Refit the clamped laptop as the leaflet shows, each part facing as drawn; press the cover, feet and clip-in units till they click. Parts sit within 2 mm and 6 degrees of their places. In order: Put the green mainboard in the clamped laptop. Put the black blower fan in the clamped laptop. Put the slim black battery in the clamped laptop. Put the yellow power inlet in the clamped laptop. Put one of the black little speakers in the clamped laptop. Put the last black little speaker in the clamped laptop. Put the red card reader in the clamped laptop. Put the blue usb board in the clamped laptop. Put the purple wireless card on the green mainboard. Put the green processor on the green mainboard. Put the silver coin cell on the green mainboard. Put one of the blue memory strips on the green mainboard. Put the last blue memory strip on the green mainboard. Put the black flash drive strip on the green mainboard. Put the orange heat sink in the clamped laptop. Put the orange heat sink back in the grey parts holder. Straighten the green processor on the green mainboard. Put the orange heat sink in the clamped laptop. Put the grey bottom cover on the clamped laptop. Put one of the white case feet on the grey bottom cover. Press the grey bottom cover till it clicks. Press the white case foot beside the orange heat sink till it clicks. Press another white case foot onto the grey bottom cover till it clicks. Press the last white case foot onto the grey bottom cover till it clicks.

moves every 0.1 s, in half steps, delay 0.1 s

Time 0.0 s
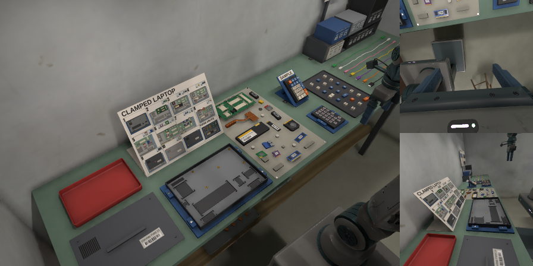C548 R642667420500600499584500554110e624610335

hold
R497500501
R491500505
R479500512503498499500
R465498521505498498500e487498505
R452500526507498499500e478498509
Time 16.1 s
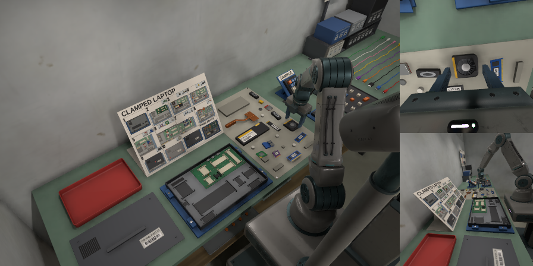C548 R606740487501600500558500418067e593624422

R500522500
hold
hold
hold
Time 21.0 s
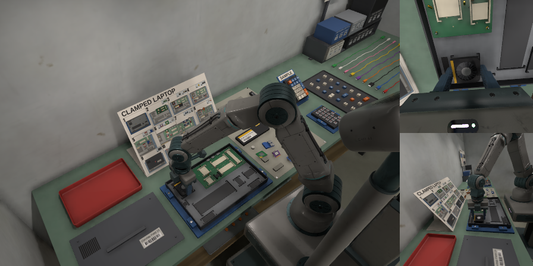C548 R478738399500600500559500419057e546624389

R500510500
R500514500
R500516500
R500520500
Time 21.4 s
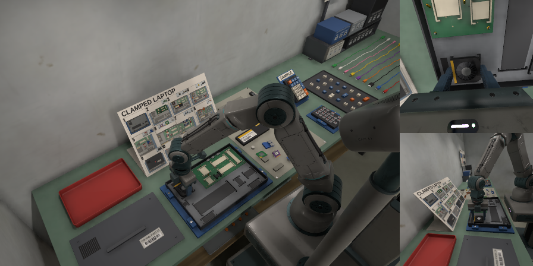C548 R478739399500600500559500419057e545625389

R500524500
hold
hold
R500508500
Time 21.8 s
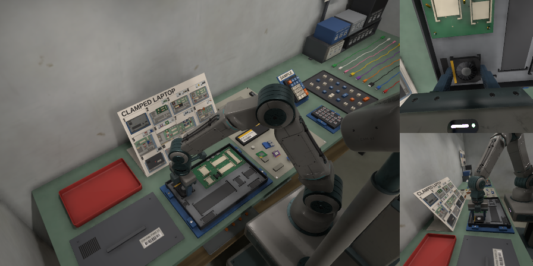C548 R478739399500600501559500419057e544625389

R500496500
R500494500
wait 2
R500494500498500499510
R500494500498500499506
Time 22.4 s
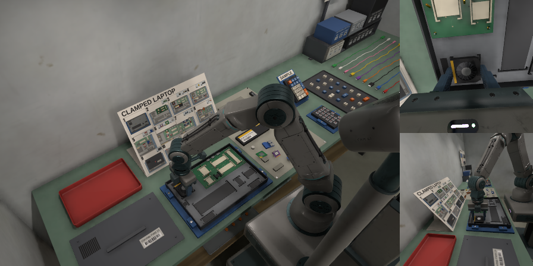C548 R478739399500600501559500419057e545625389

hold
hold
R502492501
R504474502
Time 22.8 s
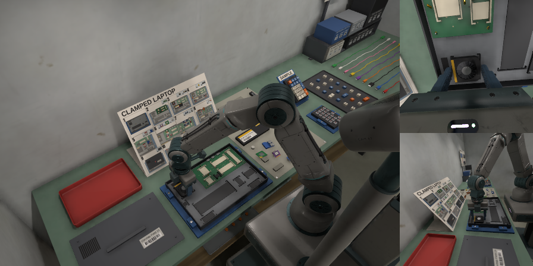C548 R478739399501600500559500419063e545624389

R515462514
R536458535
R557468557
R570482567
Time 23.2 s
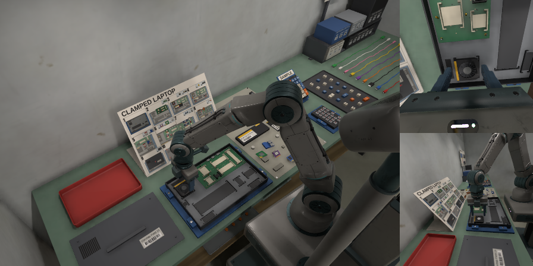C548 R482732402501600500559500419063e551621389

R574494572500498500504
R575498574
R575500574
R576500573
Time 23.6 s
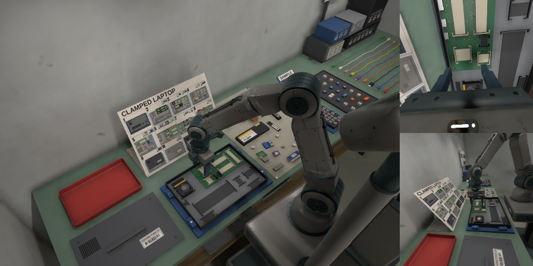C548 R497729417500600500560500420063e561617391

R576500573
R577500575
R577500575
R576500573
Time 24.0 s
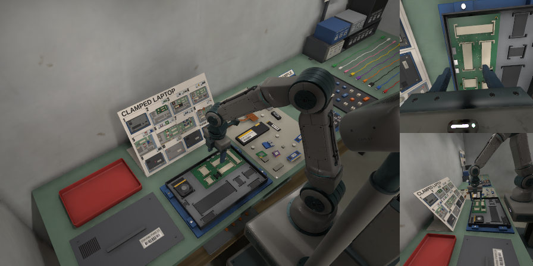C548 R513729433500600500560500420067e568615394

R576500573
R575500574
R575500574
R578500573
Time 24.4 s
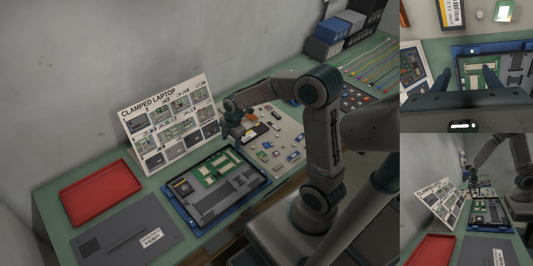C548 R529729448500600499560499420067e573615397

R578500573
R576502573
R572510571
R568520566
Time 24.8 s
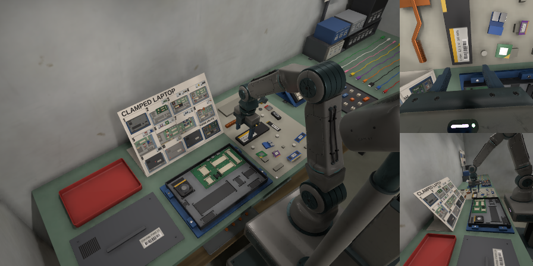C548 R545730463500600499560499420067e577616403

R552528552e511516541
R531532528e508514533
R513526511
R503512504
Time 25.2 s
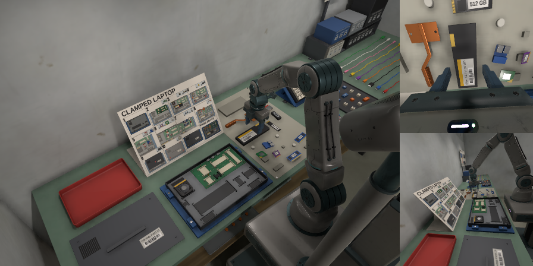C548 R556735474500600499560499420067e579619412

hold
hold
hold
R500512500
